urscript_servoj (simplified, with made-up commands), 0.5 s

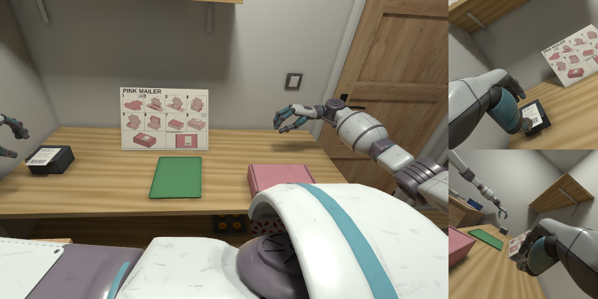R joints 83 24 -41 54 123 -75 -78, 888 -57 165, 3 66 -75, 3 75 67, 14, tips 21 41 153, 30 75 154, 6 75 155. L joints 84 86 -65 52 147 -44 -61, 673 920 202, 41 -11 -90, -91 1 -41, 52, tips 21 -22 153, 30 -94 155, 5 -95 154. Torso joints 470. Base. Camera -2 294 649, 82 -9 -56, -7 -100 6
right: servoj([1.4569, 0.4109, -0.7158, 0.9440, 2.1397, -1.3093, -1.3691])
right: rq_move(225)
right: set_thumb([0.021, 0.041, 0.153])
right: set_index([0.030, 0.075, 0.154])
right: set_middle([0.006, 0.075, 0.155])
left: servoj([1.4589, 1.4938, -1.1375, 0.9028, 2.5656, -0.7751, -1.0724])
left: rq_move(143)
left: set_thumb([0.021, -0.022, 0.153])
left: set_index([0.030, -0.094, 0.155])
left: set_middle([0.005, -0.095, 0.154])
set_torso([0.470])
set_base([0.000, 0.000, 0.0000])

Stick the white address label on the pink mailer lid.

right: servoj([1.4603, 0.4060, -0.7174, 0.9321, 2.1390, -1.3124, -1.3727])
right: set_thumb([0.021, 0.041, 0.154])
right: set_index([0.030, 0.074, 0.155])
right: set_middle([0.006, 0.076, 0.155])
left: servoj([1.4612, 1.4859, -1.1366, 0.8897, 2.5619, -0.7810, -1.0736])
left: rq_move(142)
set_base([0.023, 0.011, 0.0006])
